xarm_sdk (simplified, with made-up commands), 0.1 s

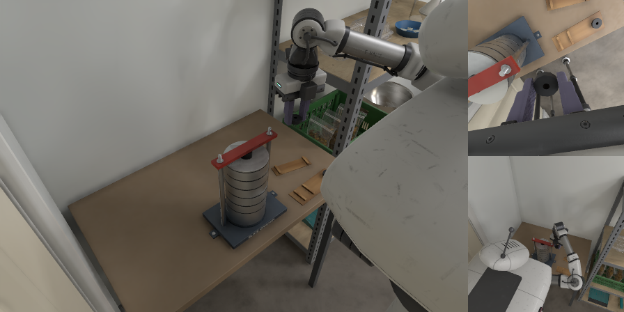R 554 -135 315, 0 1 -100, -24 -97 -1, 31. Base. Camera 116 394 809, 58 -44 -68, -62 -79 -2
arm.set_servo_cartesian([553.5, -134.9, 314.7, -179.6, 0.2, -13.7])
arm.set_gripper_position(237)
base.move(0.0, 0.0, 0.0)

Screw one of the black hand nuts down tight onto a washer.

arm.set_servo_cartesian([558.7, -105.3, 330.6, -179.6, 0.2, -4.2])
arm.set_gripper_position(0)
base.move(-0.1, 0.0, 0.0)
